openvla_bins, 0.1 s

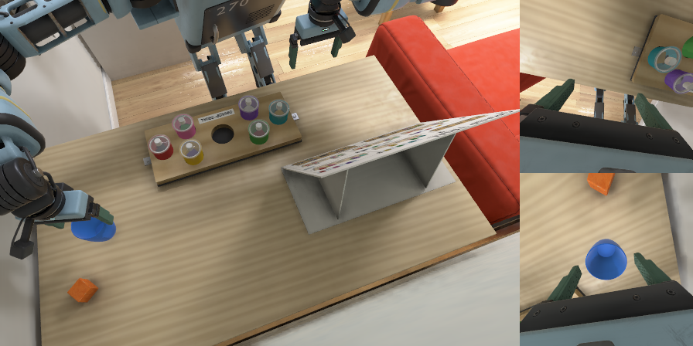R -383 105 651, 0 41 91, -100 8 -3, 96. L 142 -305 786, 0 40 91, -94 31 -13, 110. Base. Camera 732, -1 -41 -91

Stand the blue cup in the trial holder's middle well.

128 130 134 128 128 128 221 128 128 128 128 128 128 254 128 128 128
